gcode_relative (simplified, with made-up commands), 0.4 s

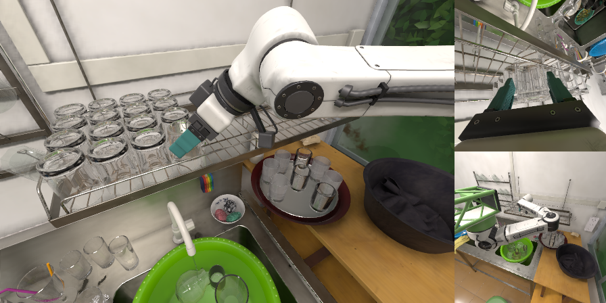R 852 164 800, 36 57 -73, -84 54 0, 66. Base. Head -15 38. Camera 526 173 1015, 76 -21 -62, -26 -97 0

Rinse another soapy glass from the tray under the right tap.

G91 G1 X-19.9 Y-36.4 Z36.9 A-1.7 B0.5 C2.3 S76.2
